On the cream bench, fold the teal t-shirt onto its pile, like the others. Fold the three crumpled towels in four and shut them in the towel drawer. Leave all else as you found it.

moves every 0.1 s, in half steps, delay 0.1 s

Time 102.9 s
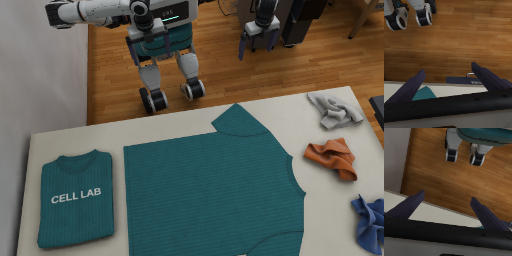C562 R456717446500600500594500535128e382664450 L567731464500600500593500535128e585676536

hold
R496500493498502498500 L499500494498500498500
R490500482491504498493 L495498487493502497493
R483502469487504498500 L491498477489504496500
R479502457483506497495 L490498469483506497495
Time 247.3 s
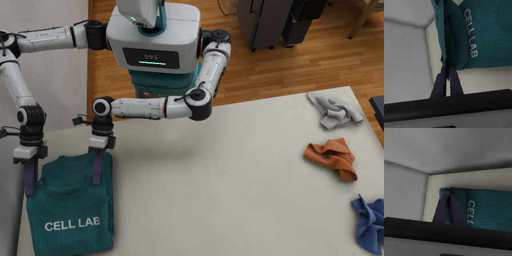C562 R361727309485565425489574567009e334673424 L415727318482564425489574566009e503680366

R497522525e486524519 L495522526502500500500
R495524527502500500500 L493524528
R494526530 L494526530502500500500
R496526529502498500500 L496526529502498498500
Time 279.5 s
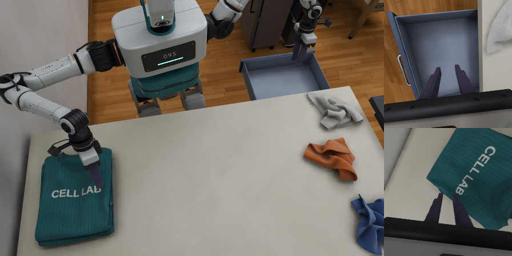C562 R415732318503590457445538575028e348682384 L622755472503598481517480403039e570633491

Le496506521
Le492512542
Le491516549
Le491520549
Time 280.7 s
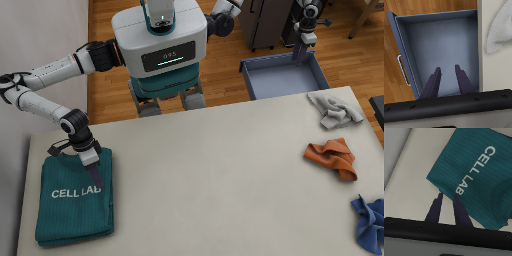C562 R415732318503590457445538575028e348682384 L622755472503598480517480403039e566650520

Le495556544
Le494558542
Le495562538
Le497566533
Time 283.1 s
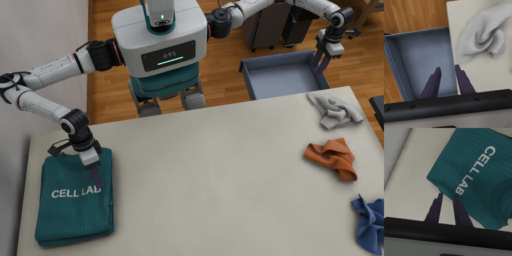C562 R415733318503590457445537575028e348682384 L637738443502600493517492402039e593688507

L532472424509500494500
L530476427511500494511
L525482440509500494500
L516488458505500495500
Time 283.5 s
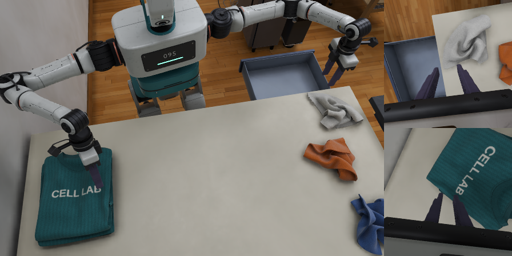C562 R415733318503590457445537575028e348682384 L643733427506600500517499401050e601690487

L508494480
hold
hold
L496500503500494500500
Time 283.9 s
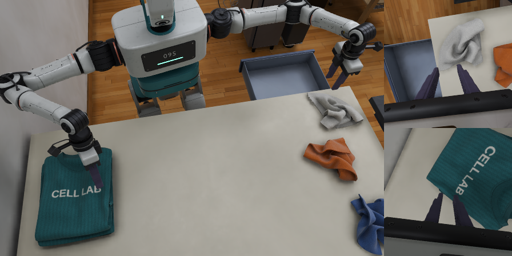C562 R415732318503590457445538575028e348682384 L644732425507600501517500401050e602691484

L493500507498488500500
L492502510498484500500
L490504512498478500500
L488508513498474500500
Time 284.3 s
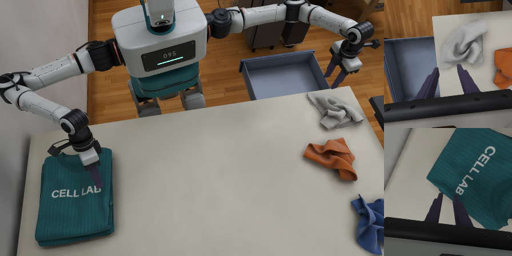C562 R415732318503590457445538575028e348682384 L642733426507600500529498404050e601690487

L487510515496474501500
L486512513496474501500
L488514513496474501500
L488516511498474500500
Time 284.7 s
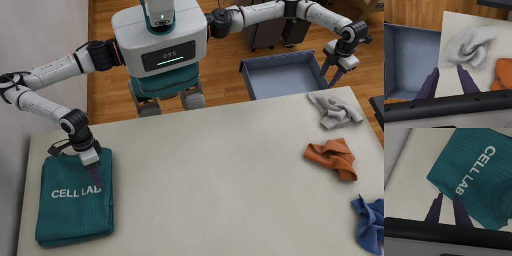C562 R415732318503590457445538575028e348682384 L639735429507600499548496412050e599690493

L490518510498472500497
L492522510496472503500
L492524510496472503500
L493524507496474501500e495502515
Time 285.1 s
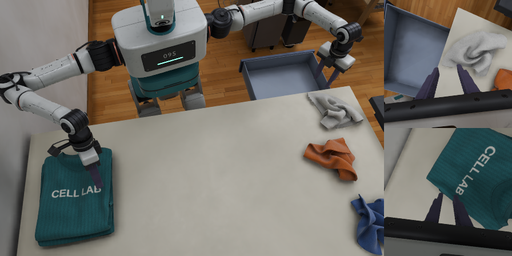C562 R415732318503590457445538575028e348682384 L637740432506600498566495425050e598689497

L493524506498474500500e493504516
L493526506498472500500e495502515
L495530505496472501500
L496530503496474501500
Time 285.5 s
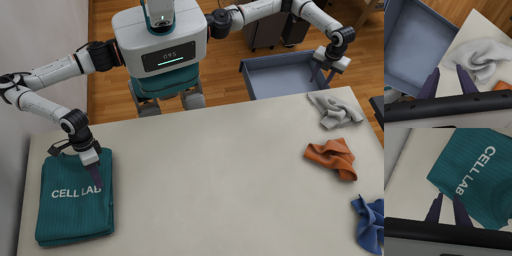C562 R415732318503590457445538575028e348682384 L636746433506600497580493440047e596689500

L498532502498474500500
L500532502498478500500
L500536500498484500500
L498542500498492500500
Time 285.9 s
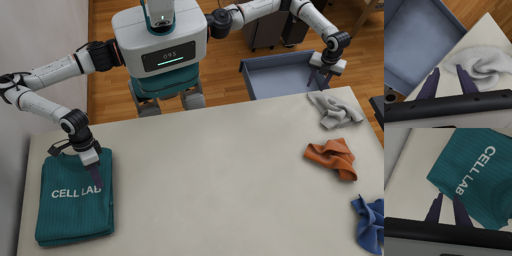C562 R415732318503590457445538575028e348682384 L636753433507600497589493455047e596689501

L500546500
L500538500
L500530500500500500500
L500516498
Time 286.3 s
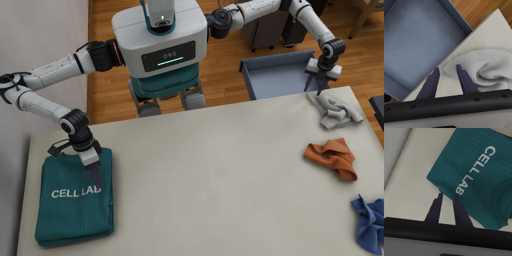C562 R415732318503590457445538575028e348682384 L635762433506600497589493456047e596689502

hold
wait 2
L500502500
L498506500
L498508500
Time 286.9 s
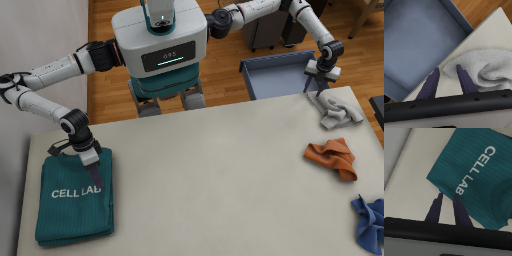C562 R415732318503590457445538575028e348682384 L635763433506600496589493456047e596689501

L498508500
L498508498
L498506498
hold
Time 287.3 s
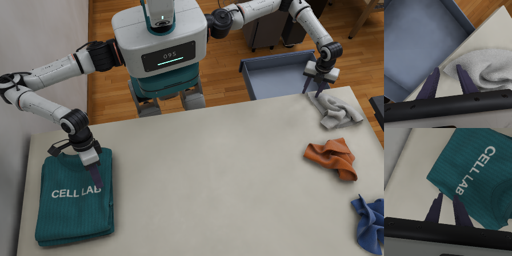C562 R415732318503590457445538575028e348682384 L635765433506600497589493456047e596689501

hold
hold
L500502500
L500504500
L500506500
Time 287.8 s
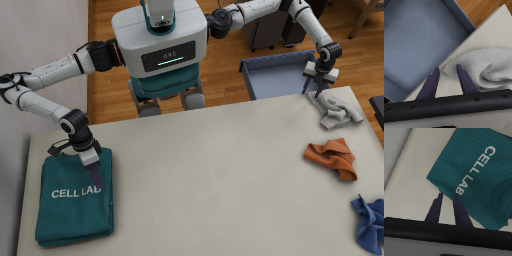C562 R415732318503590457445538575028e348682384 L635766433506600496589493456047e596689501

L502506500
L502506500
L500506500
L500506500
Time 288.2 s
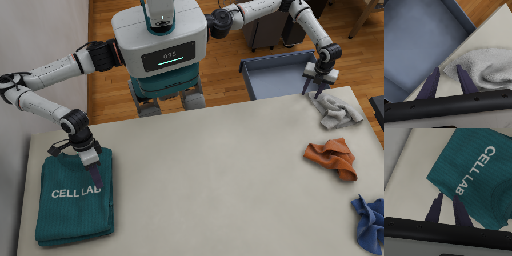C562 R415732318503590457445538575028e348682384 L635767433506600497589493456047e596689501

L500508500
L500508500500500500494
L502508498
L504506497500500500489
L505506497
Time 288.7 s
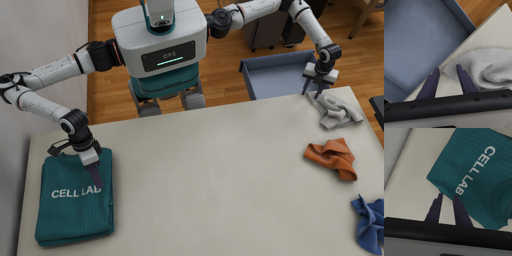C562 R414733318503590457445538575028e348682384 L635767433506600497589493456038e596689501

L505506497500500500484
L504506499500500500500
L504506499500500500496
L504506499
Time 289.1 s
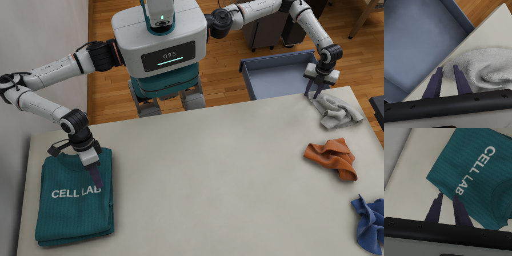C562 R414733318503590457445538575028e348682384 L636767432507600496589492456027e596689500

L504508499500500500495
L506508499
L504508499500500502496
L504508499
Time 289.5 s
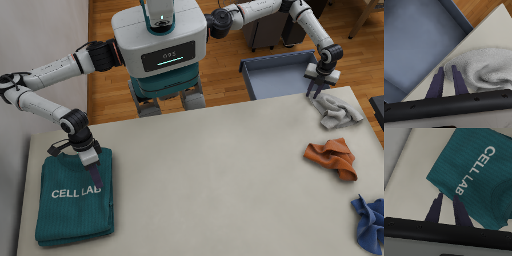C562 R414733318503590457445538575028e348682384 L637767432507600496589492456018e597689500

L504508499502500500495
hold
L504508499500500502497
hold
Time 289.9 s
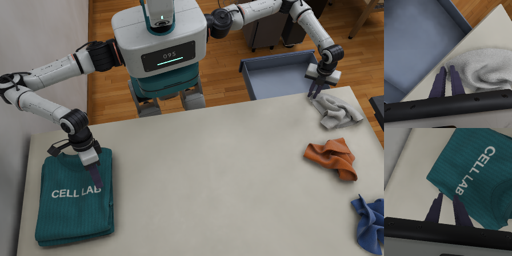C562 R414733318503590457445538575028e348682384 L638767431507600496589492456011e597690499

L504508499500500502497
L506508499
L504508499
L504508499
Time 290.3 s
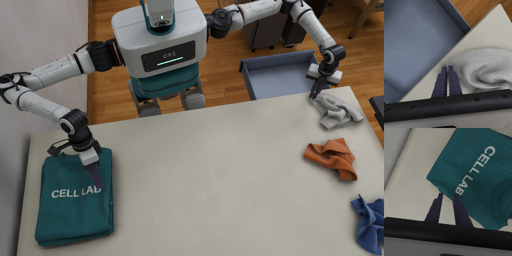C562 R414733318503590457445538575028e348682384 L638767431506600496589493456006e597690498

L504508499
hold
L502508500
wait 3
R504494501500494502500 L504492497
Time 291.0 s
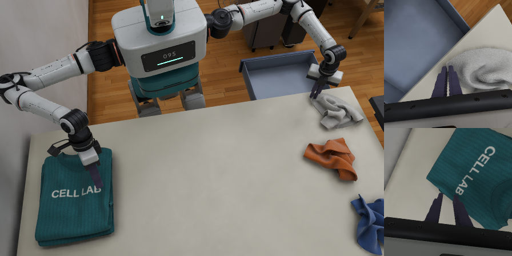C562 R414733318503590457445538575028e348682384 L639767431506600496589493456006e597690498

R507488503503486505500 L505474495502500500500
R507484505506478507500 L508454490502500500495
R509480506506472507500 L508438488
R512480508504468507500 L506432489500500498500
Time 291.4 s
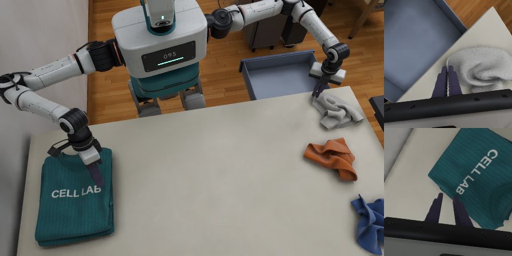C562 R416730319505592460435533568028e349681383 L640759429506600497589493456006e598690496

R512482508502466508500 L506432489499500496500
R510484508501466506500 L506434489499502494500
R510486508499464504500 L504438489498506492500
R512486510496464503500 L502442487496506493500
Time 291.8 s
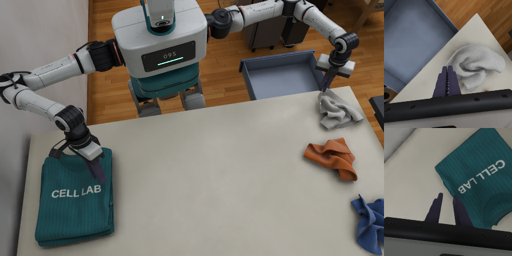C562 R418726320510592463417529549028e349681384 L641744427510599496588489455003e599690494

R512488510496464503500 L502442487496506493500
R510488510496464503500 L500444488496506491500
R511490512496464503500 L497446486496506491500
R511490514496464501500 L496446489496506491500
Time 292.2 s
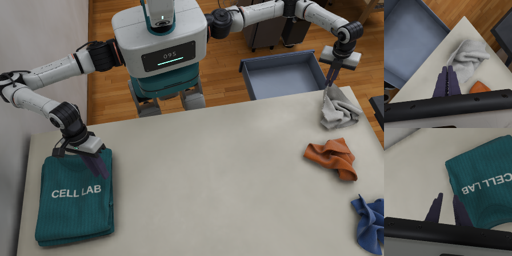C562 R421723323518592464407528523028e347682386 L641731424516598492585482451003e599690493

R511490514496464501500 L495446487496508493500
R511492514496464503500 L495446487496508493500
R511494514496464503500 L493446487496506491500
R511494514496464503500 L493446485496506491500
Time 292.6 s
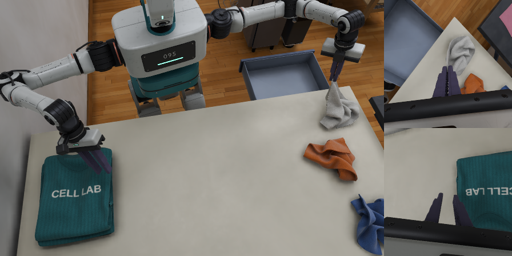C562 R423721326526591468404526495028e346683387 L640719421521597488581476447003e600690490

R511494514496464501500 L491444486496506491500
R515496515494464499500 L489444484494510493500
R517496515493466495500 L484442483493512493500
R517496515493470493500 L480444480491514494500e501488485
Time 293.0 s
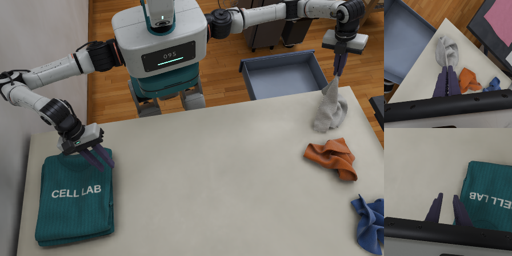C562 R426720329534590472409525468028e345685389 L638707418527595483576468443003e601689485

R517498513493474493500 L475448478491514494500
R517498513493476493500 L469448478493514495500e499484486
R520496516493474493500 L462446475493514495500e496470493
R522496518492472491500 L453436471491516496500e495458497
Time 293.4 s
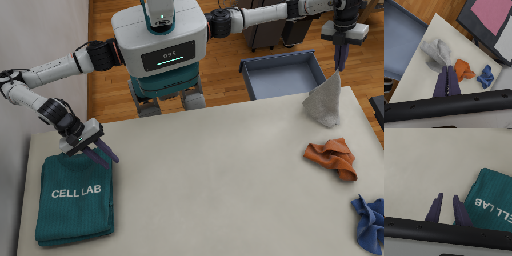C562 R430719332544586475419527448028e344686391 L632695413528592475569462438003e602685482

R524496520490470492500 L442430465489518494500e495456495
R525498522490468492500 L433428463487520495500e495460487
R527498521490466490500 L429432459487520495500
R529498521490466490500 L428436457489518496500
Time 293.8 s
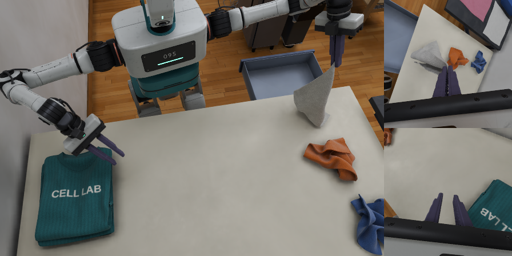C562 R436718337555582481435527429028e343688393 L619680405528589463558454433003e601676479

R528496519490466490500 L426444458489518494500
R526496517490466490500 L424452458489520494500
R526498517490468492500 L424462458492520500500
R525498513490472490505 L427470460495520505500
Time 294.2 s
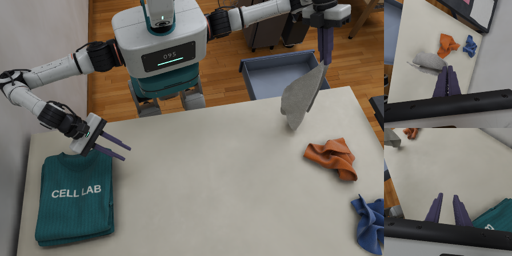C562 R443717341565575491461523411028e343688392 L600667395524584452545446429003e599669473

R525498511492478489500 L427478462501518514500e490466469
R525498511492482489509 L423484463507518523500e485458466
R525500511492482489500 L419486463509518527500e481454467
R522502510492484489504 L419486463511518526500e480460461
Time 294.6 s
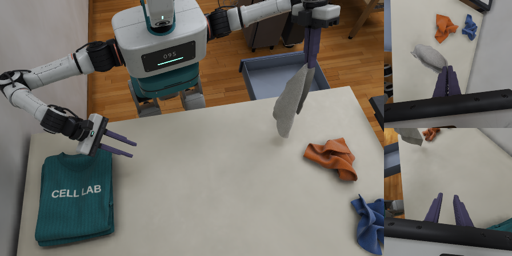C562 R448717344572570497477520405037e343688392 L583663387505588453542456421003e596660466

R522500510491484487500 L417484462511518524500e478464453
R522502510491484487504 L414486460511518526500
R522504510492484489500 L412488461511518526500
R522502510492484489505 L412488461511518526500
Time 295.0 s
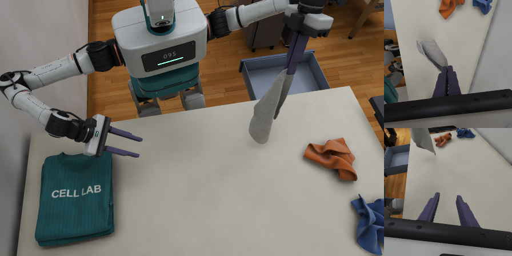C562 R453718346577563502491514401046e344689391 L564660378482591463538472412003e591653454

R522502510492484489500 L410488461511518526500
R520504510492484489504 L410490461509518527500
R520506508491484487500 L408490459509518527500
R520506510491484487503e505494495 L408492457511518526500
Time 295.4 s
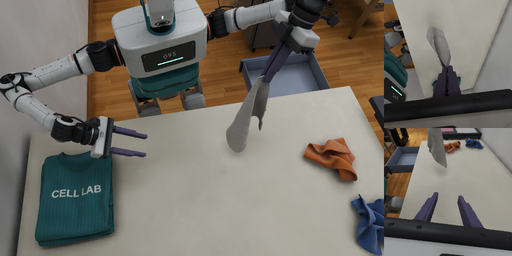C562 R458718348581558507503509400055e345689389 L546658371462589473531484406003e584650440

R518506509492486489500 L410494459511516524500
R518504507492488491500 L417494464509514525500
R514504507494488493500 L433496471508512521500
R509502506494490493500 L450496475505510515500
